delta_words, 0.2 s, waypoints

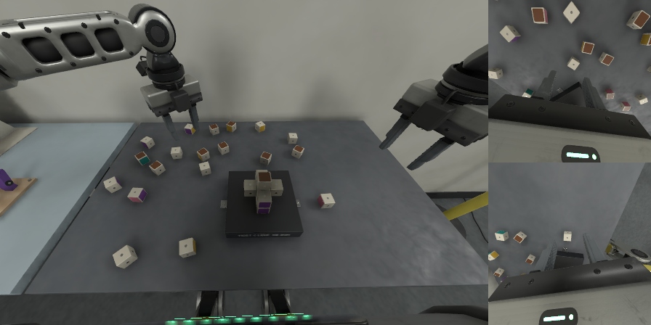R 315 233 230, 0 100 0, 38 0 -93, 51. L -155 267 349, 0 100 0, 76 0 65, 50. Base. Head -2 49. Camera 1244, 0 75 66, 100 0 0

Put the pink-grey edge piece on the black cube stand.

R right 0 tipaway 0 L right 18 down 25 away 3 ccw 24 tipright 1 B500500500
